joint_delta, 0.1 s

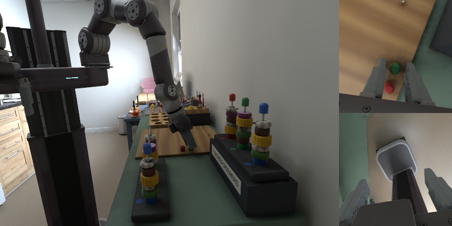R joints -17 7 34 122 0 16 32, 310 -114 230, 0 0 -100, -26 -97 0, 94. L joints 22 49 45 76 -107 18 -26, 420 407 40, 12 37 -92, 95 -32 0, 32. Torso joints 888. Base. Camera 921 -23 317, -81 55 -23, 57 82 -4

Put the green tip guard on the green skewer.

L501507511483488500512500 B500500500
